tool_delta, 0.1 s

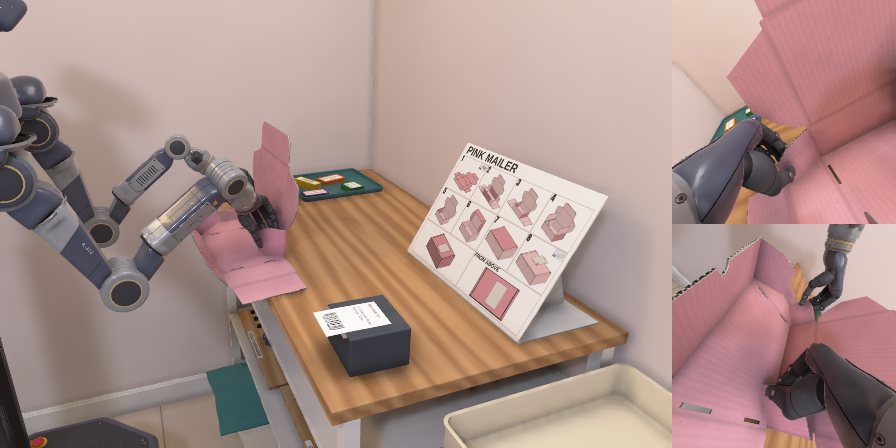R -177 525 1193, 43 90 9, -21 0 98, 0, tips 29 34 123, 20 43 123, 5 37 120, -12 47 122, -25 48 109. L -258 513 1413, 30 95 -9, -89 24 -39, 10, tips 16 -35 123, 21 -57 124, 4 -63 126, -12 -63 122, -27 -65 109. Base. Camera 1419, 0 38 93, 100 0 0

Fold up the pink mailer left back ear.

R500501501499500501500t492535482i497476484m500498499r500500500l501500500 L500501499500500500504t499503501i500495501m500500500r500499500l500500500 B500500500
